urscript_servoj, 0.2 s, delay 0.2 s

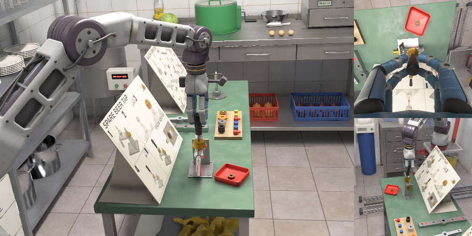R joints 42 46 62 0 73 142, 781 -465 203, 0 0 -100, -100 7 0, 18, tips 18 -17 147, 18 17 146, -18 17 147, -18 -17 146. Torso joints 463. Camera -429 -574 754, 90 13 -41, 11 -99 -7
servoj([0.7249, 0.8014, 1.0752, 0.0013, 1.2697, 2.4848])
rq_move(218)
set_thumb([0.018, -0.017, 0.147])
set_index([0.018, 0.017, 0.146])
set_middle([-0.018, 0.017, 0.147])
set_ring([-0.018, -0.017, 0.146])
set_torso([0.463])

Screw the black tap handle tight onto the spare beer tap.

servoj([0.7258, 0.8009, 1.0760, 0.0067, 1.2687, 1.5436])
rq_move(217)
set_thumb([0.018, -0.017, 0.146])
set_index([0.018, 0.018, 0.147])
set_middle([-0.018, 0.018, 0.146])
set_ring([-0.018, -0.018, 0.147])
